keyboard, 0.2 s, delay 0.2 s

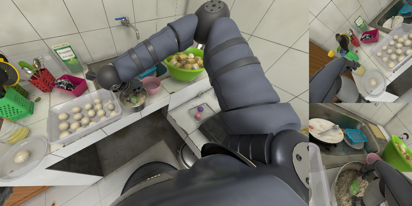R -109 387 347, 3 100 0, 30 0 96, 49, tips 15 15 124, 24 79 126, 6 79 125, -10 40 66, -21 39 59. L -431 214 30, 0 100 0, 41 0 -91, 96, tips 15 12 123, 21 -106 124, 4 -106 125, -13 -107 122, -28 -104 102. Head -24 52. Camera 637, 0 79 62, 100 0 0

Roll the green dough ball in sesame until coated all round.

R> s1 q8 l1 x1
